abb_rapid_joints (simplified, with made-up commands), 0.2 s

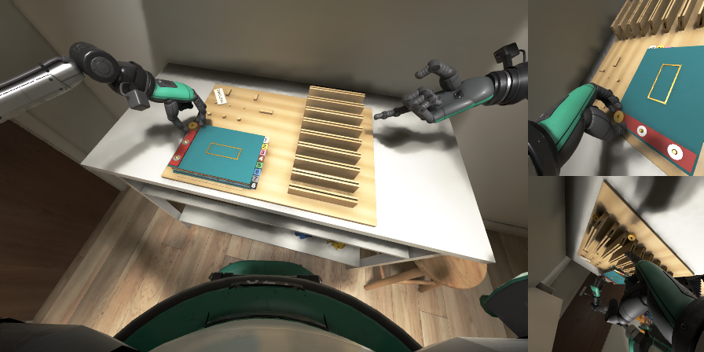R joints 25 65 -10 90 -48 79 -76, 498 -278 198, 19 95 26, 3 26 -97, 56, tips 17 21 106, 27 143 97, 6 40 64, -10 38 59, -21 38 54. L joints 67 67 -65 108 85 -54 -11, 505 208 69, -1 0 -100, -67 74 1, 28, tips 16 -25 124, 24 -69 126, 7 -68 125, -10 -41 60, -21 -40 54. Torso joints 233. Base. Head 1 52. Camera 131 2 447, 49 1 -87, 2 -100 0
T_ROB_R: MoveAbsJ [25.1,64.7,-10.0,89.7,-48.5,79.5,-75.9], v10, fine, tool0;
T_ROB_R: g_MoveTo 55.5;
T_ROB_R: Set_thumb [16.7,21.2,106.0];
T_ROB_R: Set_index [26.8,143.2,97.2];
T_ROB_R: Set_middle [5.5,40.2,63.9];
T_ROB_R: Set_ring [-9.7,37.7,59.2];
T_ROB_R: Set_little [-21.0,37.6,54.1];
T_ROB_L: MoveAbsJ [67.0,66.9,-64.9,108.5,85.0,-54.2,-11.3], v10, fine, tool0;
T_ROB_L: g_MoveTo 28.3;
T_ROB_L: Set_thumb [15.8,-24.9,124.4];
T_ROB_L: Set_index [24.1,-68.8,125.9];
T_ROB_L: Set_middle [6.7,-67.6,124.9];
T_ROB_L: Set_ring [-9.8,-40.8,59.7];
T_ROB_L: Set_little [-21.3,-40.0,53.8];
Set_torso [233.0];
Set_base [0.0,0.0,0.0];
Set_head [1.4,52.4];

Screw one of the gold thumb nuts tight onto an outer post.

T_ROB_R: Set_index [27.2,143.4,97.3];
T_ROB_R: Set_middle [5.5,39.9,64.6];
T_ROB_R: Set_ring [-10.0,37.7,59.5];
T_ROB_R: Set_little [-20.4,37.5,54.2];
T_ROB_L: MoveAbsJ [66.3,67.9,-66.0,116.9,61.9,-56.3,26.8], v200, fine, tool0;
T_ROB_L: g_MoveTo 28.4;
T_ROB_L: Set_thumb [14.8,-25.5,124.4];
T_ROB_L: Set_index [24.1,-68.4,125.9];
T_ROB_L: Set_middle [6.6,-67.8,124.8];
T_ROB_L: Set_ring [-9.9,-40.5,63.9];
T_ROB_L: Set_little [-21.4,-39.2,56.6];
Set_base [0.1,0.1,0.0];
